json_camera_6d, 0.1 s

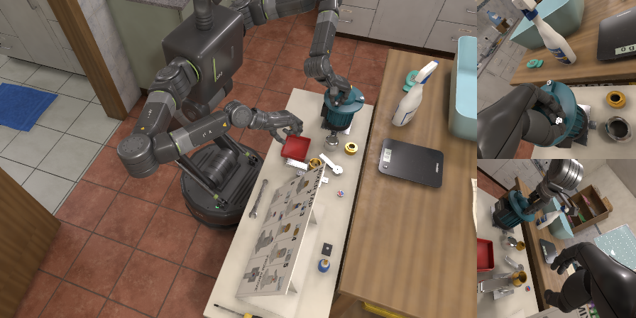R 168 -74 1153, 47 64 61, 82 -58 -2, 35, tips 15 22 124, 23 72 126, 6 72 125, -10 40 66, -21 39 59. L 378 -218 1350, 4 57 82, -95 27 -14, 5, tips 15 -36 124, 24 -54 125, 6 -56 125, -10 -43 57, -22 -41 52. Base. Camera 1976, -4 -57 -82
{"right": {"position": [0.168, -0.074, 1.153], "rotation": [-0.340, -0.505, 0.793, 0.815, -0.579, -0.019], "gripper": 0.035, "thumb": [0.015, 0.022, 0.124], "index": [0.023, 0.072, 0.126], "middle": [0.006, 0.072, 0.125], "ring": [-0.010, 0.040, 0.066], "little": [-0.021, 0.039, 0.059]}, "left": {"position": [0.378, -0.218, 1.350], "rotation": [0.300, 0.779, -0.551, -0.953, 0.272, -0.135], "gripper": 0.005, "thumb": [0.015, -0.036, 0.124], "index": [0.024, -0.054, 0.125], "middle": [0.006, -0.056, 0.125], "ring": [-0.010, -0.043, 0.057], "little": [-0.022, -0.041, 0.052]}, "base": [0.000, 0.000, 0.000]}

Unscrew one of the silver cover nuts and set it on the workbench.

{"right": {"position": [0.168, -0.074, 1.153], "rotation": [-0.340, -0.505, 0.793, 0.815, -0.579, -0.019], "gripper": 0.036, "thumb": [0.015, 0.021, 0.125], "index": [0.023, 0.072, 0.126], "middle": [0.006, 0.072, 0.125], "ring": [-0.011, 0.040, 0.066], "little": [-0.021, 0.038, 0.060]}, "left": {"position": [0.378, -0.219, 1.350], "rotation": [0.301, 0.779, -0.550, -0.953, 0.272, -0.135], "gripper": 0.000, "thumb": [0.015, -0.045, 0.121], "index": [0.023, -0.050, 0.124], "middle": [0.006, -0.050, 0.122], "ring": [-0.010, -0.043, 0.057], "little": [-0.021, -0.042, 0.051]}, "base": [0.000, 0.000, 0.000]}
